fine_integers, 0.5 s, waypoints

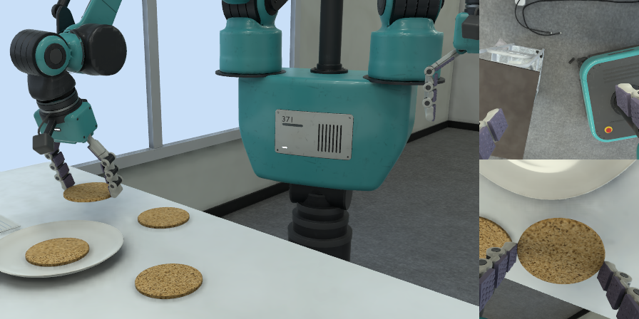R 515 -291 65, -36 0 -93, 0 -100 0, 92. L 373 324 200, 0 0 -100, 0 -100 0, 116. Camera 1246 304 363, -89 -37 -27, -39 92 0
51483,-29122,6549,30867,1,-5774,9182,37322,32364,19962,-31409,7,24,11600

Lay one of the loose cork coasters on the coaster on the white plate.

63412,-25234,6009,30910,13,-5622,8097,37299,32371,19964,-31414,4,10,11600
